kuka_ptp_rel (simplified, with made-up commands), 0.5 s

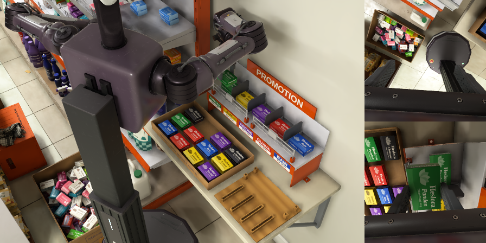R joints 96 22 -114 74 -70 11 77, 561 -135 1070, -1 1 -100, 91 -41 -1, 55. L joints 104 86 -128 141 -74 -17 142, 261 292 1058, 0 0 -100, 0 -100 0, 110. Torso joints 923. Base. Camera -718 -750 2240, 58 39 -72, 52 -86 -5

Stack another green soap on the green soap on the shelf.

R: PTP_REL {A1 -1.08, A2 -4.59, A3 -1.63, A4 -11.82, A5 -0.11, A6 3.87, A7 -6.41}
R: GRIP(51.7)
L: PTP_REL {A1 0.00, A2 0.05, A3 0.00, A4 0.16, A5 -0.05, A6 -0.10, A7 0.11}
